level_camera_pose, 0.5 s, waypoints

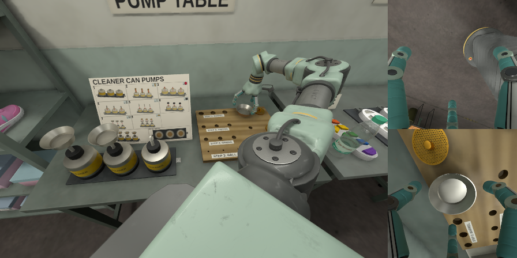R 299 507 639, 0 100 0, -69 0 -72, 114, tips 0 -65 146, 56 32 146, -56 33 146. L -459 379 -196, 0 100 0, 35 0 94, 142, tips 0 82 147, 71 -41 147, -71 -41 147. Base. Head -50 48. Camera 568, 0 74 67, 100 0 0
R575627410500600500431500428114t500500500i500500500m500500500 L385595201500600500535500594142t500500500i500500500m500500500 B500500500 E500500

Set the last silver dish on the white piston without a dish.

R574627409500600500431500428115i500501500 L385595201500600500537500593142
